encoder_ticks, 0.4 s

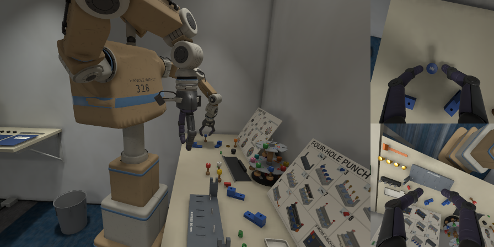R joints 125 35 -117 118 -72 22 45, 348 -253 1097, 0 0 -100, -57 82 0, 38, tips 0 -27 146, 0 27 147. L joints 76 67 -122 83 -63 -16 -40, 223 615 840, -21 35 -91, 86 50 0, 38, tips 0 28 146, 0 -27 146. Torso joints 598. Base. Camera 511 -755 1291, -30 92 -26, 95 32 1
3470,2449,722,3394,1231,2297,2560,38,0,-27,146,0,27,147,2917,2810,656,2990,1331,1862,1595,38,0,28,146,0,-27,146,598,0,0,2048

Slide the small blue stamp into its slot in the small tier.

3470,2449,722,3394,1230,2298,2559,38,0,-27,146,0,27,147,2909,2810,665,2988,1334,1859,1594,36,0,26,146,0,-25,146,598,0,0,2048
